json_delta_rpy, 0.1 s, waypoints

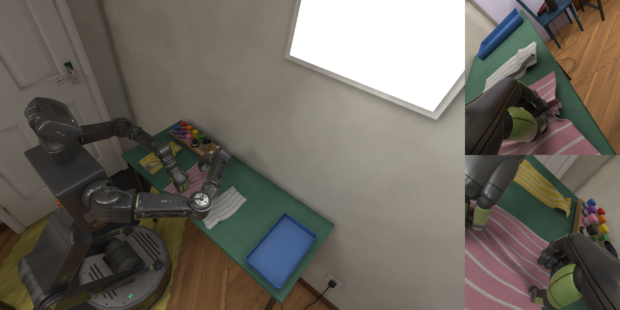R 533 -177 33, 0 1 -100, -1 100 1, 36, tips 15 22 124, 21 73 125, 4 74 125, -12 74 122, -27 76 109. L 367 -160 17, 1 -2 -100, -2 100 -2, 0, tips 19 -52 119, 22 -63 127, 4 -52 124, -12 -50 121, -28 -53 109. Base. Camera -48 -836 1076, 53 44 -72, 67 -74 5

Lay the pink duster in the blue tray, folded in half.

{"right": {"position": {"x": -1.5, "y": -1.3, "z": -8.0}, "rotation": {"roll": -0.8, "pitch": 0.0, "yaw": 0.1}, "grip": 0.29, "thumb": {"thumb_x": 0.1, "thumb_y": 3.5, "thumb_z": -0.4}, "index": {"index_x": 0.0, "index_y": -2.3, "index_z": -0.1}, "middle": {"middle_x": 0.0, "middle_y": -1.1, "middle_z": 0.0}, "ring": {"ring_x": 0.0, "ring_y": 0.5, "ring_z": 0.0}, "little": {"little_x": 0.1, "little_y": 0.1, "little_z": 0.0}}, "left": {"position": {"x": -0.1, "y": 1.1, "z": -0.7}, "rotation": {"roll": 0.9, "pitch": 0.1, "yaw": -0.1}, "thumb": {"thumb_x": -2.0, "thumb_y": -7.1, "thumb_z": -3.2}, "index": {"index_x": -1.2, "index_y": 17.9, "index_z": -6.1}, "middle": {"middle_x": 0.5, "middle_y": 4.8, "middle_z": -2.9}, "ring": {"ring_x": 0.0, "ring_y": 0.2, "ring_z": -0.1}, "little": {"little_x": 0.2, "little_y": -1.4, "little_z": 0.0}}, "base": {"forward": 0.0, "left": -0.2, "turn_left": 0.0}}
